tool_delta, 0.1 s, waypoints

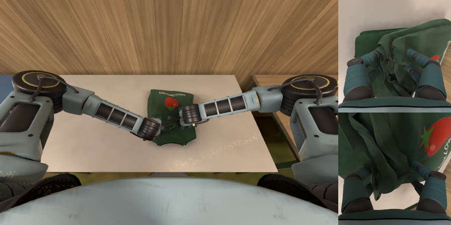R 84 567 309, 0 91 41, -7 -41 91, 66, tips 19 -41 131, 19 41 131, -19 41 131, -19 -41 131. L -71 570 268, 1 88 47, 8 -47 88, 46, tips 18 31 131, 19 -31 131, -19 -31 131, -19 31 131. Base. Head 0 58. Camera 667, 0 85 53, 100 0 0

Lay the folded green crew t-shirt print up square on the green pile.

R500502500502500500501t500500500i500500500m500500500r500500500 L500500501500500500501t500500500i500500500m500501500r500499500 E498496
